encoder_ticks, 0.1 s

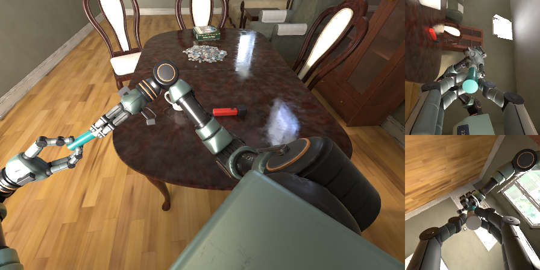R joints 30 24 103 90 -91 -99, 542 -138 250, 18 91 -37, -74 37 56, 13, tips 0 -17 145, 12 11 146, -12 16 146. L joints 46 -9 48 98 -101 102, 563 -67 234, -31 -92 23, 16 19 97, 13, tips 0 15 145, 12 -17 146, -12 -13 145. Torso joints 598. Camera 107 -61 599, 45 -51 -73, -75 -66 0
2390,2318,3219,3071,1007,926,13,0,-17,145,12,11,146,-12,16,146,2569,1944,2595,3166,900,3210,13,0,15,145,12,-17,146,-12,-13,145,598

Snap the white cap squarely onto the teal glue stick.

2390,2323,3218,3075,1007,926,0,0,-5,140,12,4,143,-12,4,141,2570,1947,2593,3167,898,3210,0,0,-6,134,12,5,137,-12,2,139,598
